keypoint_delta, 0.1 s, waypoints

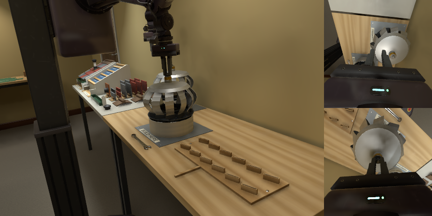R 12 155 1045, 0 100 1, -91 0 42, 12. L -45 95 1395, 0 100 -1, 89 0 46, 22. Base. Camera 1183, -2 29 96, 100 8 0

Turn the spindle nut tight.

R498500499508500497493500507 L500500499500501502500501502 B500500500
